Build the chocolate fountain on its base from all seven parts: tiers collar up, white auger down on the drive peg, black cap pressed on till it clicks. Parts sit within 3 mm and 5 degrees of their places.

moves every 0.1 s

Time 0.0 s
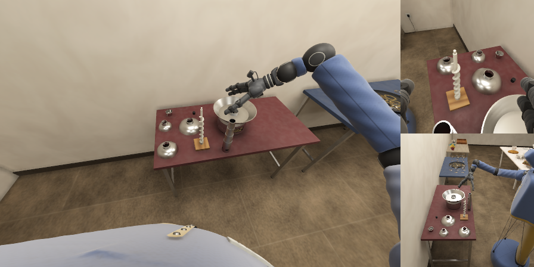C548 R535601397422561516521500598152t500408677i515590678m485590678e659592302

R499499499
B500504500
B499515501
B499530502
B498543503
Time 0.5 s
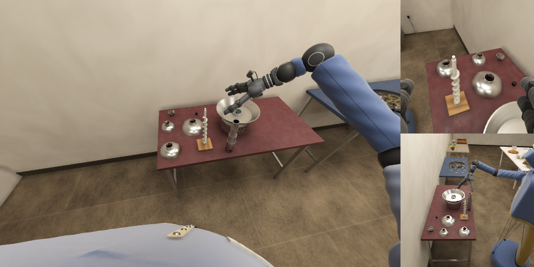C548 R534601397422561516521500598152t500408677i515590678m485590678e659592302

B497553503
B497559504
B497562504
R501499499 B497559504
B498553504
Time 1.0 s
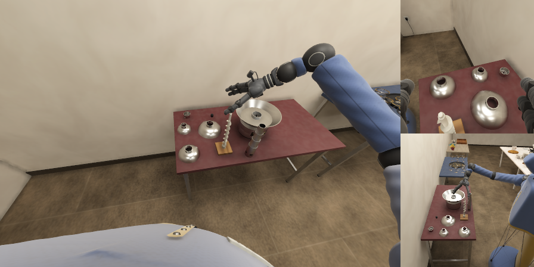C548 R535601397422561516521500598152t500408677i515590678m485590678e663592300

B498543503
B499530502
B499514502
hold
hold
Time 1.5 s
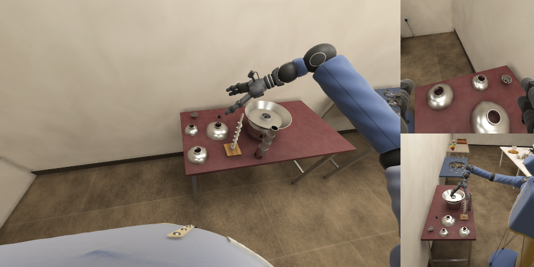C548 R536601396422561516521500598152t500408677i515590678m485590678e661592301

hold
hold
hold
hold
hold
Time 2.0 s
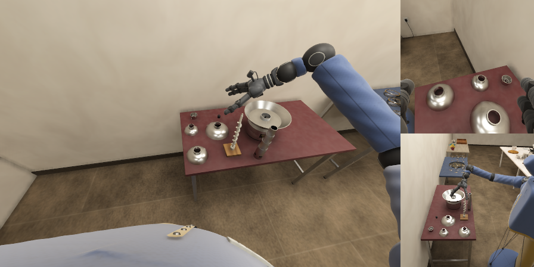C548 R535601397422561516521500598152t500408677i515590678m485590678e659592302

hold
hold
hold
R501499497501500499500t500506500i500494500m500494500e505495496
R505499495503499498500t500512500i500488500m500488500e511489491
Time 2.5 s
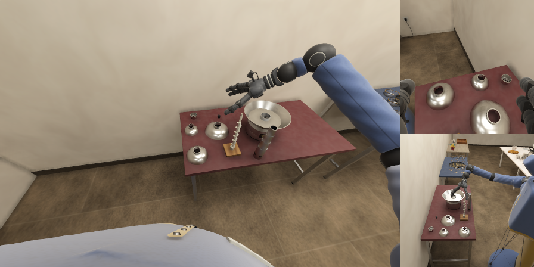C548 R536601396423561517520499598152t500412677i515587679m485587679e660591301

R510498492505498496500t500511500i500489500m500489500e516482487
R514499489507497494500t500510499i500490499m500490499e516482486
R518498486511495491500t500507499i500490499m500490499
R520499484513494489500t500506500i500489500m500489500
R521498484514493487500t500506500i500488500m500488500
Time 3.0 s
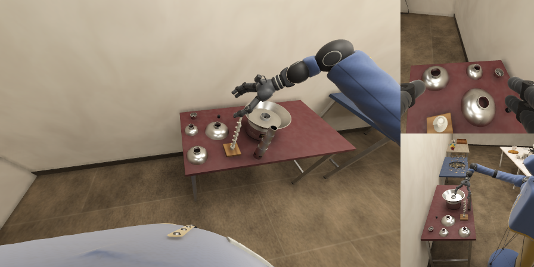C548 R545601390431568523511479597120t500426677i515569678m485569678e668582294

R521499485515492486500t500507500i500488500m500488500e518474481
R520499485515491485500t500508500i500488500m500488500e519466480
R519498485514491485500t500508500i500488500m500488500e515471483
R517498486513491484500t500508500i500488500m500488500e511474487
R516500487512491484500t500509500i500488500m500488500e511469486
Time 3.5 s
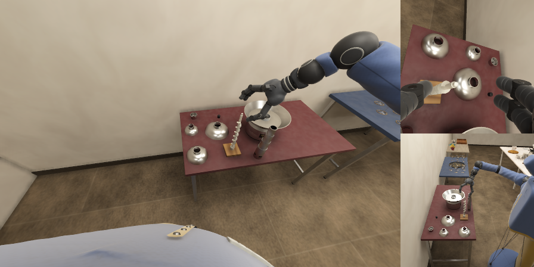C548 R556602383446578532487454588091t500438677i515551678m485551678e676568285

R517499488512490484500t500509500i500495500m500495500e510472486
R516500487511490484500t500510500i500495500m500495500e507478490
R516501487510490483500t500509500i500497500m500497500e507473490
R516500488510490482500t500510500e506471490
R515500489509490482500t500505500i500494500m500494500e505474492
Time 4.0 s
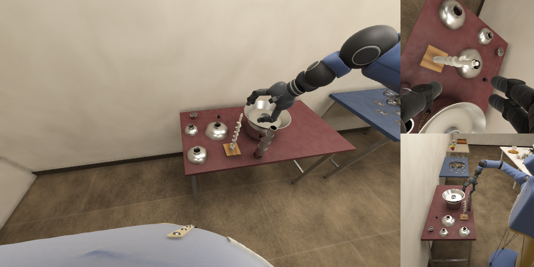C548 R566603377464584540456447572070t500452677i515544678m485544678e679553279

R515502488508489482500i500499500m500499500e504473491
R516502489507489482500t500505500i500496500m500496500e503470491
R516502488507489482500t500502500i500502500m500502500e502468490
R516503488506489482500t500502500e500465491
R516504488505489481500i500502500m500502500e499470494
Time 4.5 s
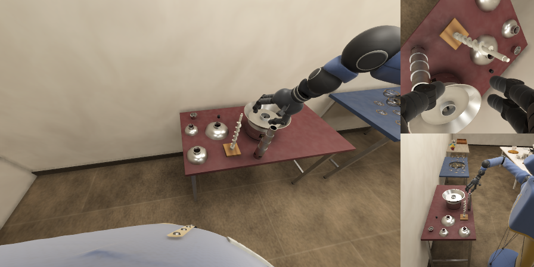C548 R576605372483587546427457554065t500455677i515543678m485543678e680537275

R517505488505489481500e497470494
R518506489504489481500e496467494
R519507488503489480500e495464495
R519510488502489481500e493469497
R518513489501490482500e494479500
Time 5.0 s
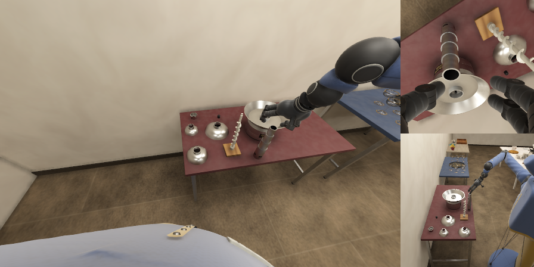C548 R587610366503586551408483534065t500455677i515543678m485543678e678519273

R517516492501491483500e494486504
R512518496501493486500e493488508
R507517499500496490500e493494511
R502513500500498495500e497503507
R499509501
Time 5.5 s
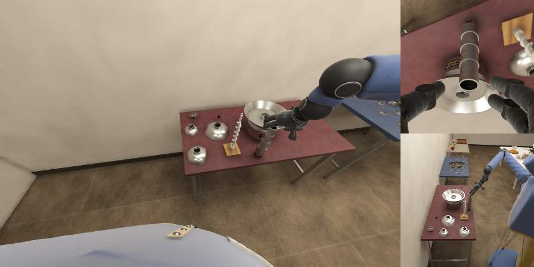C548 R592618365513584552403500525065t500455677i515543678m485543678e674514278

R499503500
hold
hold
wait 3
R498498499
R497497499
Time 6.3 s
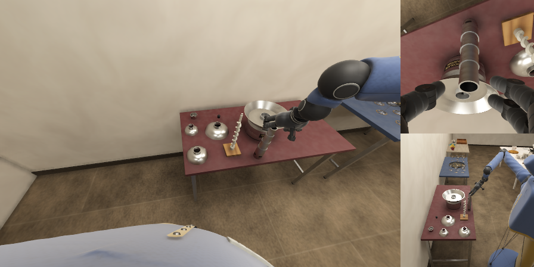C548 R592619365513584552403500525065t500455677i515543678m485543678e674514278

hold
hold
hold
R499508500t500505500i500495500m500495500
R500518501499500499500
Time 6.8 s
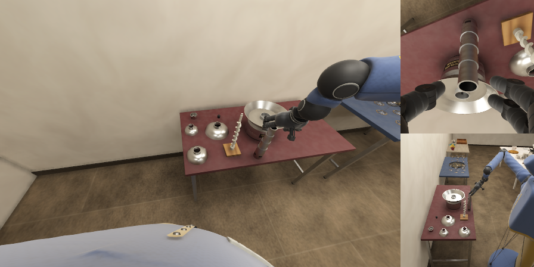C548 R592620365513584552403500525064t500456677i515543678m485543678e674515279

R500530503t500505500i500495500m500495500
R500537506t500506499i500496499m500496499e502525509
R501538507t500501500i500499500m500499500e503526507
R501533507e503525505
R500525504
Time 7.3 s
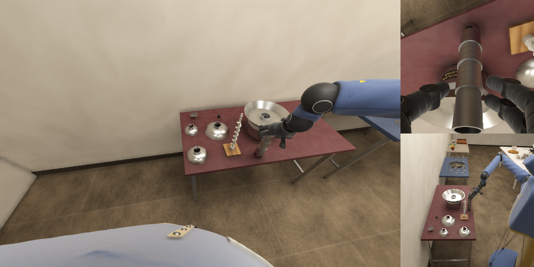C548 R593637368514585551403501526053t500462676i515538678m485538678e673526285

R500516503
R499506501
hold
R498498499
Rt500505500i500496500m500496500
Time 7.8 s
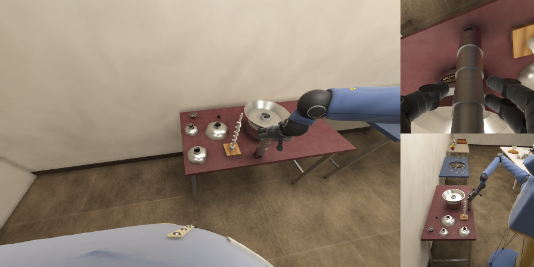C548 R593643369514585551403501525055t500461677i515538678m485538678e674529286

Ri500495500m500495500
Rt500505500i500495500m500495500
Rt500505500i500495500m500495500
Rt500505500i500495500m500495500
Rt500505500i500495500m500495500
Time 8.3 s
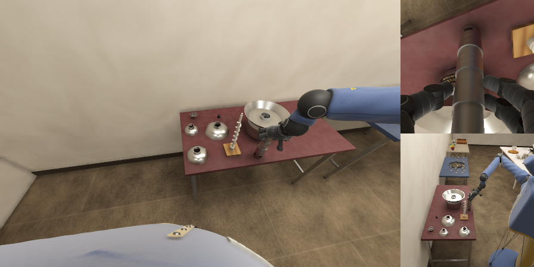C548 R593643369514585551403501525041t500468677i515531678m485532678e674529286

Rt500505500i500495500m500500499
Rt500501500i500499500m500499500
Rt500509497i500494498m500493498
Rt500517494i500487496m500485496
Rt500524491i500481494m500480494
hold
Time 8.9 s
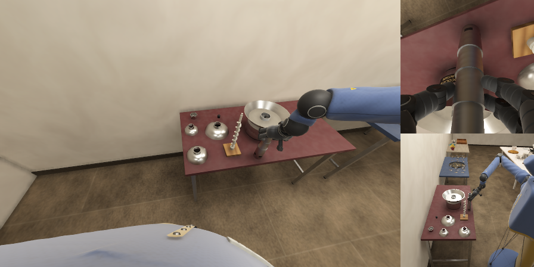C548 R593643369514585551403501525035t500472676i515529678m485530678e674529286

hold
R498490499500501500500
R498480499
R497466500501500500500
R498455499e502476486
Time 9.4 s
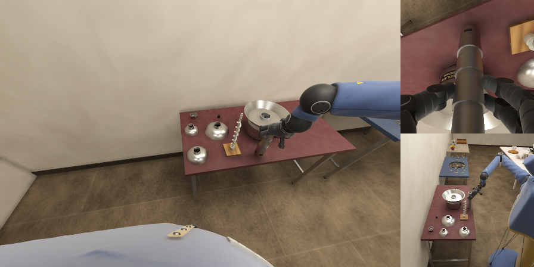C548 R593638369514585551403500526034t500472676i515528678m485530678e674525284

R500447502e501470484
R501445505e500471484
R502446509e499474485
R503446512500501500500e499476486
R504447516e498478488
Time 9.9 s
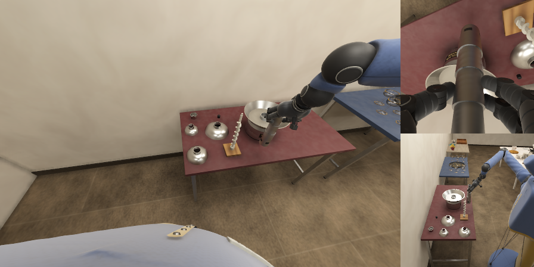C548 R594609373514584552403500526034t500472676i515528678m485530678e673510278

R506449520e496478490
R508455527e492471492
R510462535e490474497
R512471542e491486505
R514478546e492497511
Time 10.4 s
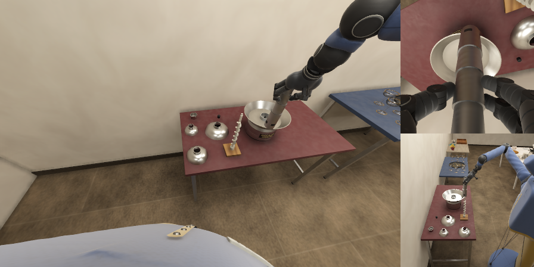C548 R600589390514585551404500526034t500472676i515528678m485530678e668497277

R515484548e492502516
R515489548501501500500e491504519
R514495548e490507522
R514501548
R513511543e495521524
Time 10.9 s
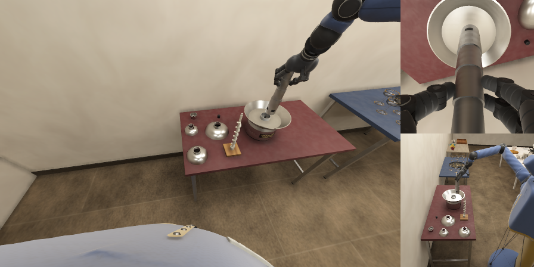C548 R608585415514585551404500527032t500474676i515528677m485528677e662498287

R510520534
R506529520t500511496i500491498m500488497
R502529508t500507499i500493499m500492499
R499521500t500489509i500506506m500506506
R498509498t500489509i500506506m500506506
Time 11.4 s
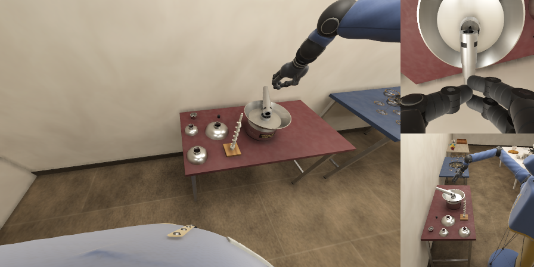C548 R612597425514585551404500527000t500495670i515510674m485510674e661507294

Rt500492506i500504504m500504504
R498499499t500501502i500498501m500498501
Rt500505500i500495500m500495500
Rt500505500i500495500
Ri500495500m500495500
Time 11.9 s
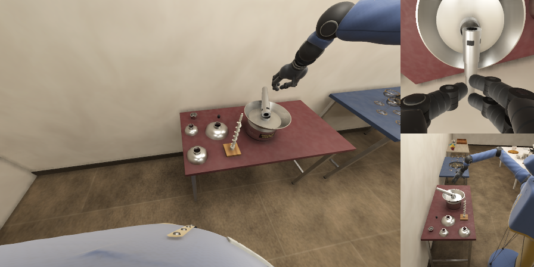C548 R612598426514584552404500527000t500490677i515511678m485511678e662507294

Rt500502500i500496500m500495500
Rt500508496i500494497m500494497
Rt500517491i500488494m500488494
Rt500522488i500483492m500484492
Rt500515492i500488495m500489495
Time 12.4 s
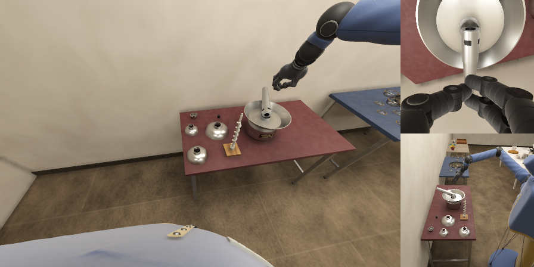C548 R612598426514584552404500527000t500496674i515505676m485506676e662507294

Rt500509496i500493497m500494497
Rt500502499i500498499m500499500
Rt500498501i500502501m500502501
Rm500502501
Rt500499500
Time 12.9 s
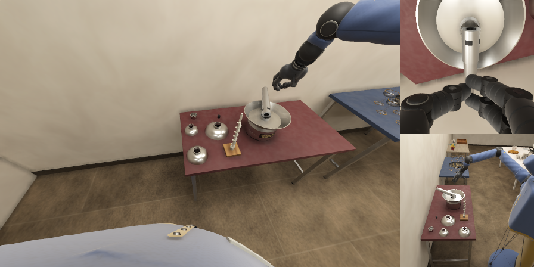C548 R612598426514584552404500527000t500494675i515507678m485508677e662507294

hold
R499499502t500493501i500507501m500507501
R500501505499500500500t500477502i500516501m500516501
R500503510497500501500t500464502i500532501m500532501
R501505514495499501500t500471500i500527500m500526500
R502508518493499501500t500480499i500523499m500523499
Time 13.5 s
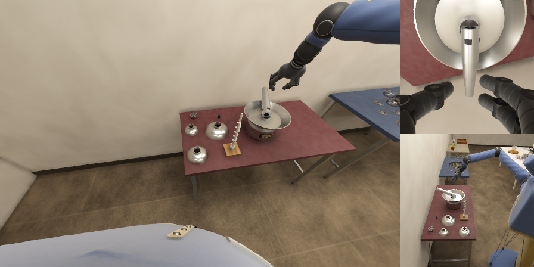C548 R612600430513587548404500527047t500463677i515532679m485533679e659508298

R503509521492499502500i500512499m500512499
R503510523490499502500
R503511522489499502500m500502500e473506532
R502511521489498502500e470505533
R502511520490498502500e468507534
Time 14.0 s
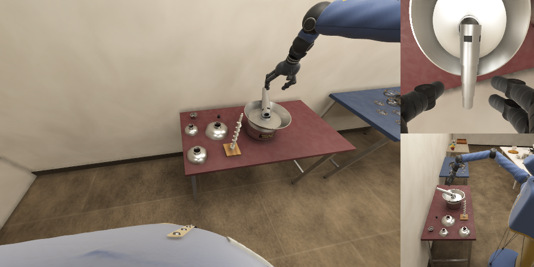C548 R614606440509594534403500525067t500454676i515544678m485544678e647510313

R502511519490499502500
R502512519489499502500
R502514519489499502500
R501517518489499502500e447516541
R502519517490499501500e440517542
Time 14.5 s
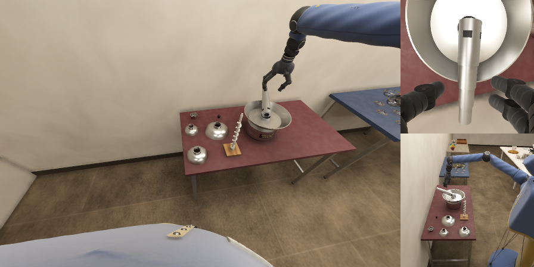C548 R617615450502599512402500522067t500454676i515544678m485544678e626515331

R502519516491499501500e435526542
R501518511493499501500e443533536
R500517506495499500500e454530527
R500513502e471519516
R499509499e484512509
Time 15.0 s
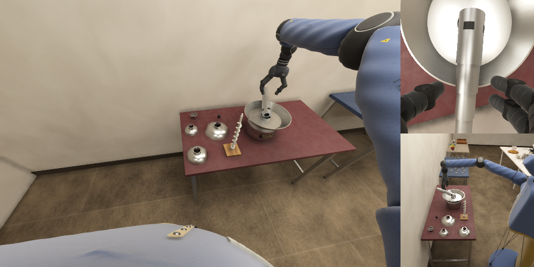C548 R618625456500600500402500520067t500454676i515544678m485544678e604525345

R499504497e492509505
R498501497500500500500e491507505
Re491507505
hold
R498500498t500502500i500498500m500498500
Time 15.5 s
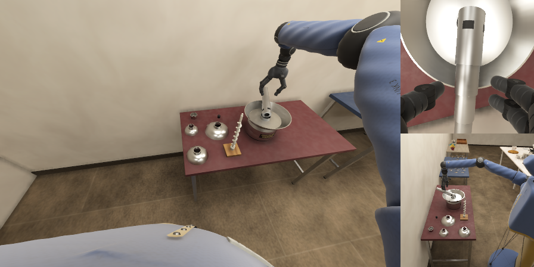C548 R618626456500600500402500520067t500454676i515544678m485544678e603525345

R499506499t500504500i500497500m500497500
R500513500500501500500t500501500i500499500m500499500
R500517501t500505500i500496500m500496500
R499517501501501500500t500513498i500490499m500490499
R499517499t500502500i500499500m500499500
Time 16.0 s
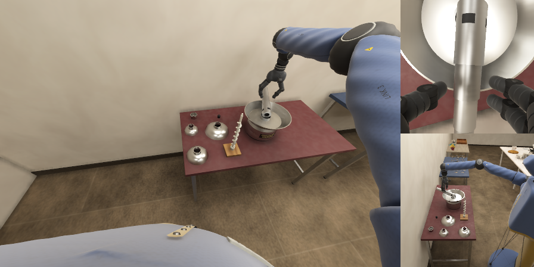C548 R618632457500600500402500521061t500458676i515541678m485541678e602530346

R500515497t500497500i500501500m500501500
R499513498m500504501
R498513498
R498509498
hold
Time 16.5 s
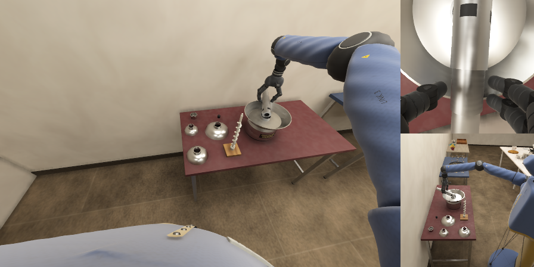C548 R618641457500600500402500521060t500458676i515540678m485541678e604534346

hold
Rt500502500i500498500m500497500
Rt500504500i500495500m500495500
Rt500504500m500495500
Rt500504500i500495500m500495500
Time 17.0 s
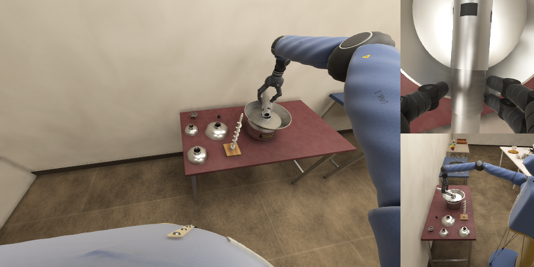C548 R618641457500600501402500521053t500461676i515537678m485537678e604534346

Rt500504500i500495500m500495500
Rt500504500m500495500
Rt500504500i500501500m500495500
Rt500502500i500499500m500498500
Rt500510497i500492498m500492497
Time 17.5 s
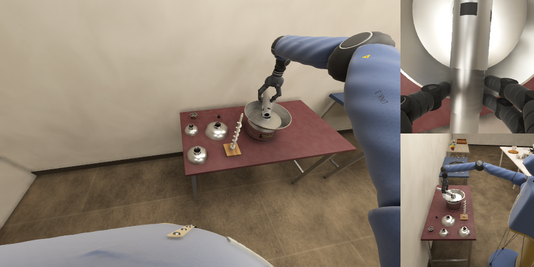C548 R618641457500600501402500521047t500464677i515534678m485533679e604534346

Rt500519494i500484496m500485495
Rt500523492i500482495m500481494
Rt500522493m500482495
Rt500523493i500483496m500482495
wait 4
R499498496
hold
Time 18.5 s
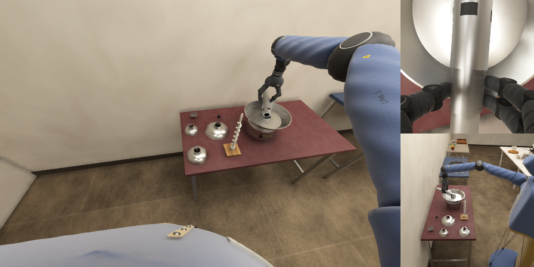C548 R618641457500600500402500521043t500467676i515532678m485532678e604534346

hold
hold
R498490497501500499500
R498482497503500499500
R499476495507500498500
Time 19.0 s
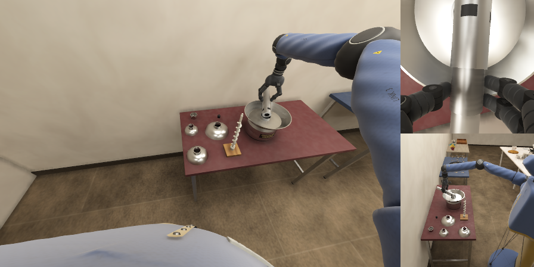C548 R618638456501600502402500521043t500467676i515532678m485532678e608530344

R498475493510500498500
R498473492513499498500t500522493i500482494m500481495
R496474492515498497500
R495477491517498497500
R493480490518498497500
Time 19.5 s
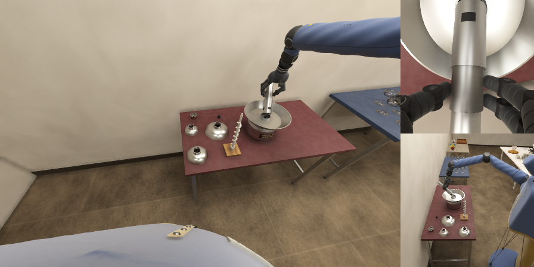C548 R617626454507596527402501519042t500467676i515531677m485532678e634518326

R494482488518497498500e543494463
R494483486518497498500e540497463
R495484485518497498500e537500464
R494486484518496498500
R494488484518496498500
